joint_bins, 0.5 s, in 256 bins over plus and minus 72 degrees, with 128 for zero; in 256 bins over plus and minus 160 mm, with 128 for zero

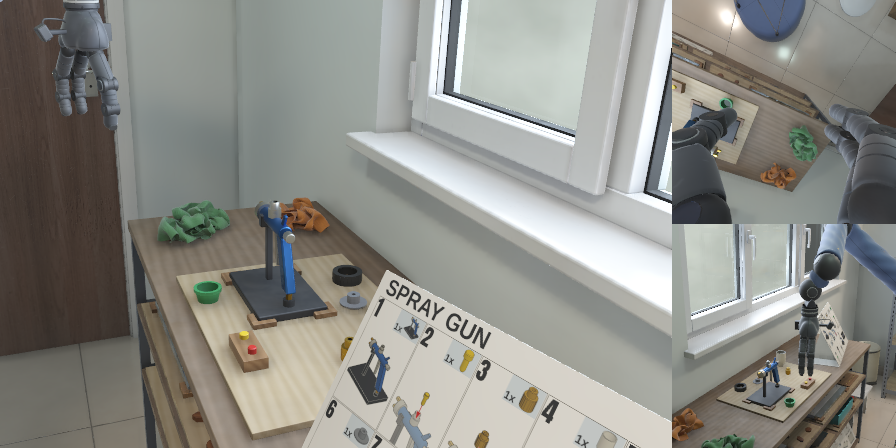R joints 130 1 -98 110 -67 35 104, 520 224 338, 0 0 -100, -16 99 0, 121, tips 0 -75 177, 15 69 178, -15 69 178. Torso joints 601. Camera 152 -1059 603, 55 76 -35, 82 -58 3

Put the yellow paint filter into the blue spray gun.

125 145 117 143 133 119 93 142 128 139 128 128 113 127 128 113 127 128
